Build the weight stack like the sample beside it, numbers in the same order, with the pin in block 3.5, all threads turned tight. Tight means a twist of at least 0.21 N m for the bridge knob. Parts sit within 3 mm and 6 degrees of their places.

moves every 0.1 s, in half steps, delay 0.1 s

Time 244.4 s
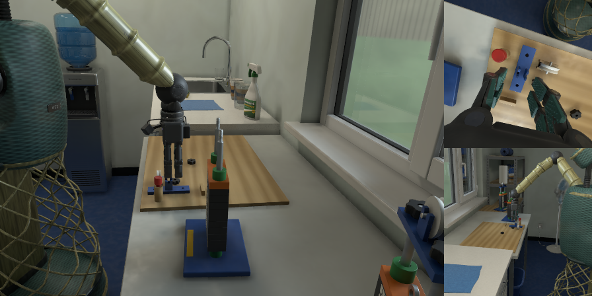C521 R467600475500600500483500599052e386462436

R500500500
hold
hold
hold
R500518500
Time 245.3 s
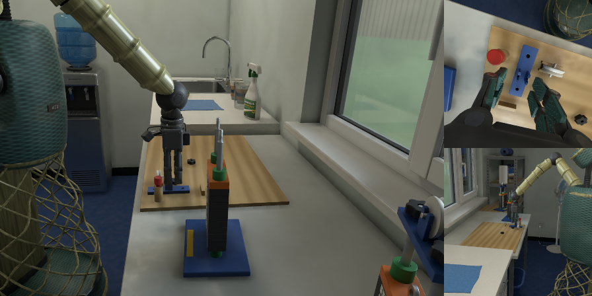C521 R467607475500600500483500599052e390465437

R498524500
R500522500
R500522500
R500522500
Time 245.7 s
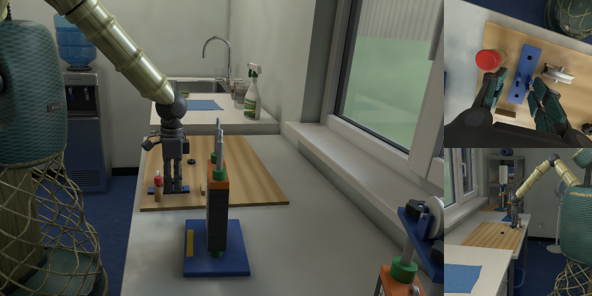C521 R466613475500600500483500599052e393468438

R500518500
R500510500
hold
hold
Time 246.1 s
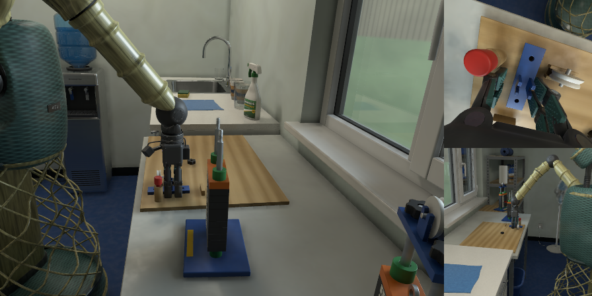C521 R467616475500600500483500599052e394469438

R500502502500500500469
hold
R500502500
hold
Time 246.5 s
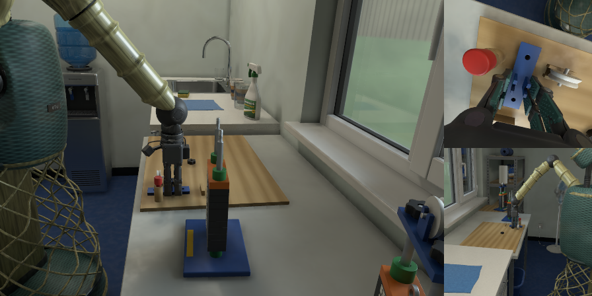C521 R466616475500600500483500599033e394469438

hold
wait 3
R500480500
R500454498
R501424494500504500500e458466486
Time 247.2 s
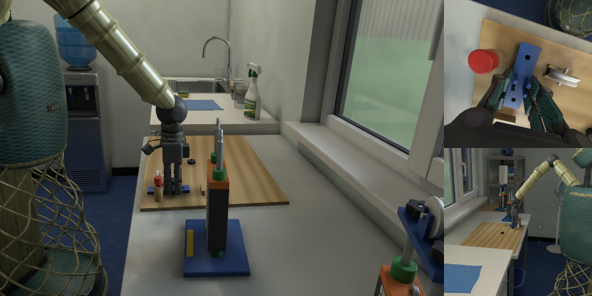C521 R467612475500600500483500599033e392467438

R501406486500510500500e449462480
R507406471500518500500e447462482
R510418457500528500500
R512428449502534500500
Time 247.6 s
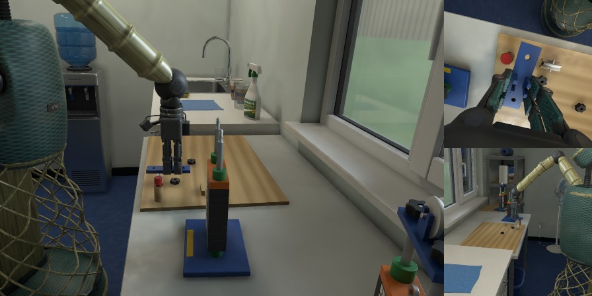C521 R468593469500600500497500600033e381459434

R513430443500536500500
R512434439500536502500
R512432439500538500500e467482492
R512432441500538500500e467482492
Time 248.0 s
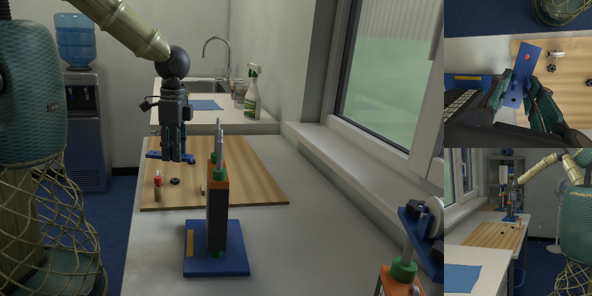C521 R471578456500600501524499597033e373454432

R512432441500536500500e471482500
R512430439500536500500e475482502
R512430439498538500500e476482505
R510430439498538501500
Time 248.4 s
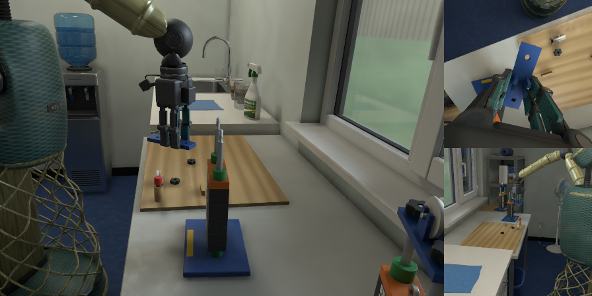C521 R474563443501600501550499586033e366450432

R510430439500536502500
R516432440500536500500
R519440443498536500500
R525448444498538500500
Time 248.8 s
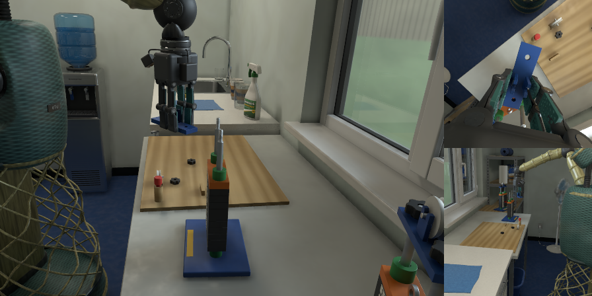C521 R477549429500600500572500569033e364447434

R531452448498538500500e519504508
R534460448498538500500
R540466450500536500500
R546472453500536500500
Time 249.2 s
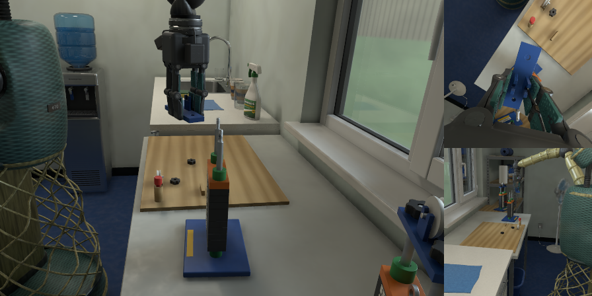C521 R484540418500600500589500546033e370449436

R547476455500538500500
R551480456498538500500
R551486458498534500500
R546496468499528498500
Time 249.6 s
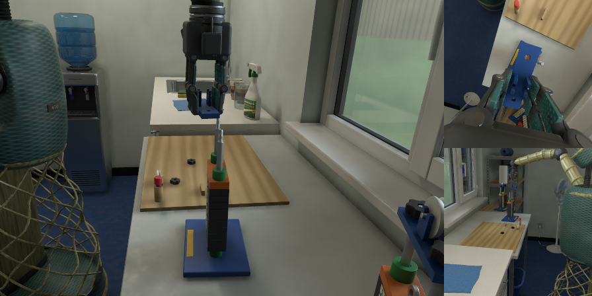C521 R495536408499600500598501520033e381455439

R537504474500524498500
R522518485500516500500
R510528494e512518493
R502520500
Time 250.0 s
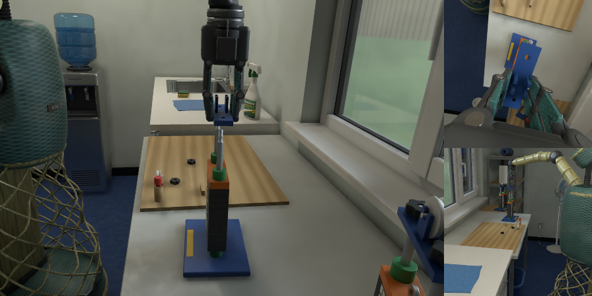C521 R501540404500600500600500508033e387461439

R500506502
hold
hold
hold
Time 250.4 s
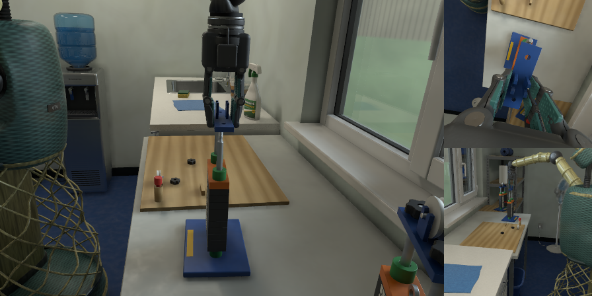C521 R501541405500600500600500509033e387461438

hold
hold
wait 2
R496500516500502500500
R495502530498502500500
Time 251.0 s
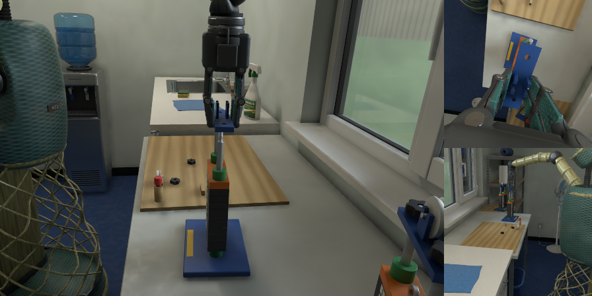C521 R501541405500600500600500508033e387461439

R494502534
R495502532
R498506518
R499512506
